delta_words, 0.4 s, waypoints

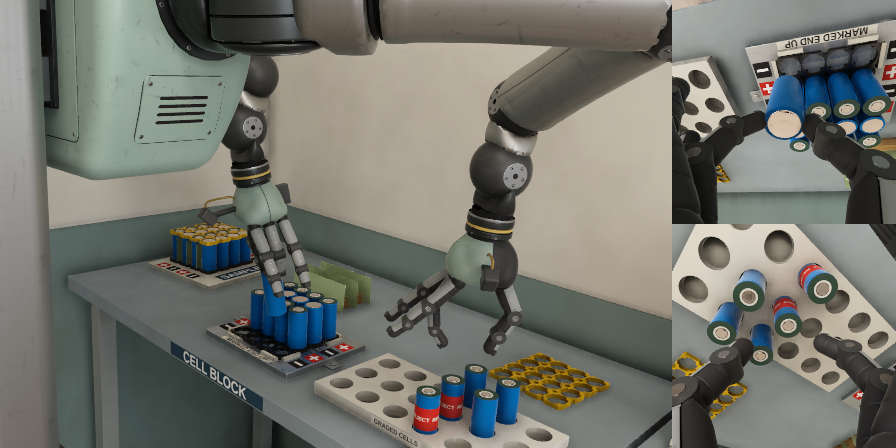R 194 370 867, -8 100 4, -100 -8 3, 47, tips 0 -33 145, 23 101 131, 0 31 147, -23 102 129. L -85 352 1061, 21 98 5, -47 6 88, 25, tips 0 22 144, 23 -77 145, 0 -21 146, -23 -78 145. Base. Camera 511, 1 25 97, 100 -5 0

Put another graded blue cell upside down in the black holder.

R right 28 down 42 near 26 tipnear 2 tipright 2t500500500i500503497m500499500r500500500 L right 7 down 54 near 1 tipaway 1 ccw 1 tipleft 2 close 14t500487496i500501500m500520493r500501500 B500500500
